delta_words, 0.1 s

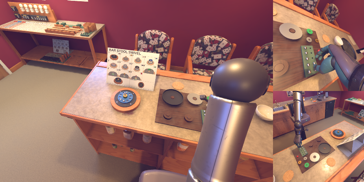R 469 676 412, 0 100 0, 80 0 61, 22, tips 15 28 124, 24 66 125, 6 65 126, -10 41 66, -22 39 60. Base. Camera 774, 0 73 68, 100 0 0

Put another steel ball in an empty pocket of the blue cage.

R right 17 down 19 near 5 cw 2 open 1t500500500i500500500m500500500r500500500l501500499
